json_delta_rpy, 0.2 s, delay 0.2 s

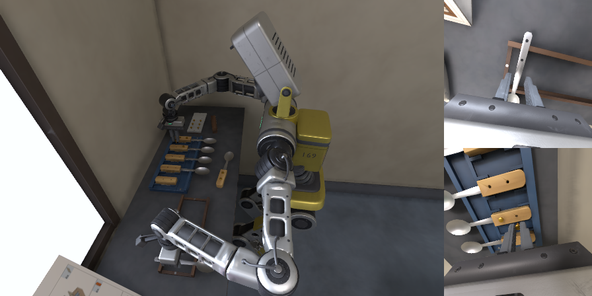R 530 -81 79, 0 0 -100, 99 12 0, 10. L 300 452 52, 0 0 -100, 12 -99 0, 28. Base. Camera 68 722 792, 20 -72 -66, -97 -24 -3

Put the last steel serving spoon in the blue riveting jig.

{"right": {"position": {"x": -0.5, "y": 2.0, "z": -0.8}, "grip": 0.00}, "left": {"position": {"x": 0.0, "y": 0.0, "z": -2.0}}}
